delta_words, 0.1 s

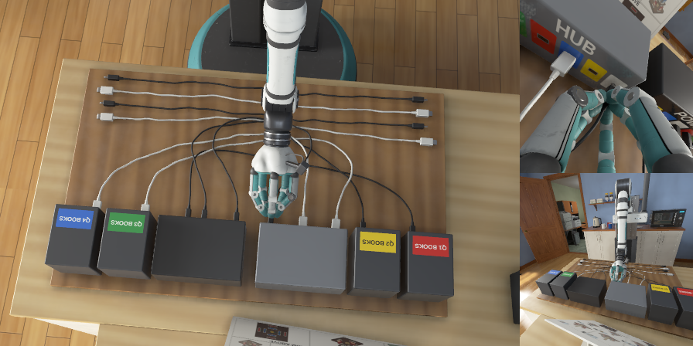R 30 1354 360, -6 50 -86, -94 27 23, 8, tips 0 -11 146, 10 -3 146, 6 10 146, -7 10 146, -11 -4 146. Base. Camera 1412, 0 95 31, 100 0 0

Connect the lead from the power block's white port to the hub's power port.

R left 1 up 2 near 7 tipaway 0 open 4t500520487i474509480m485477480r517476479l526509479 B500500500
